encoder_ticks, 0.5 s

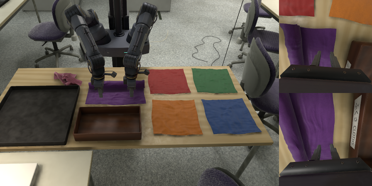R joints -7 64 7 62 -30 62 -62, 607 -89 62, -1 0 -100, 100 -1 -1, 30. L joints -13 64 -3 62 -19 59 -68, 607 90 63, 0 0 -100, 100 0 0, 30. Torso joints 471. Base. Camera 1567 88 927, -74 4 -67, 4 100 1
1964,2776,2133,2756,1705,2752,1338,30,1905,2772,2011,2759,1829,2724,1269,30,471,0,0,2048

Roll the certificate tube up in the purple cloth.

1950,2688,2129,2898,1702,2707,1382,30,1880,2681,2006,2906,1821,2675,1305,30,471,0,0,2048
